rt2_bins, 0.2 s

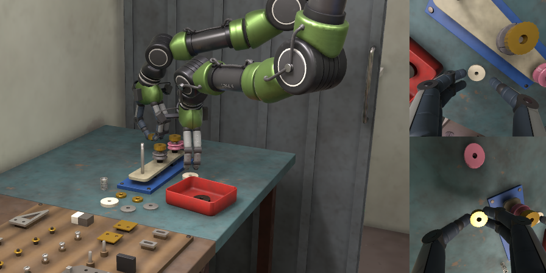R 648 -147 58, -16 5 -99, -95 28 17, 19, tips 0 -19 144, 12 17 145, -12 18 145. L 487 -33 49, 0 0 -100, 53 -85 0, 40, tips 0 29 146, 12 -28 147, -12 -28 147. Base. Camera -99 1277 560, 37 -88 -30, -92 -39 2

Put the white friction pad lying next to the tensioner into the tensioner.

0 128 128 128 128 128 128 248 128 128 128 128 128 128 128 128 128 128 128 128 128 128 128 174 128 128 128 128 128 128 128 128 128 128 128 128
